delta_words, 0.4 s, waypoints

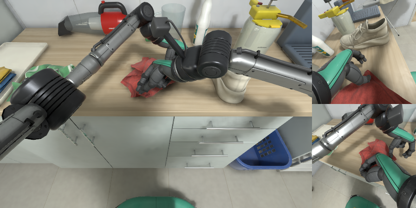R -40 315 287, -62 75 -21, -9 21 97, 0, tips 16 47 122, 24 53 125, 6 54 124, -10 43 56, -22 42 51. L 85 369 434, 13 94 -32, -93 1 -36, 49, tips 15 -15 124, 24 -79 125, 7 -79 125, -10 -40 66, -22 -39 59. Base. Head 0 46. Camera 1294, 0 80 61, 100 0 0

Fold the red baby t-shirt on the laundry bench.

R right 0 tipaway 0 open 1t501514493i498491496m500491496r500500500l501499501 L left 2 down 16 cw 2 close 1t500499500i500500500m499501500r500500500l500500500 B500500500
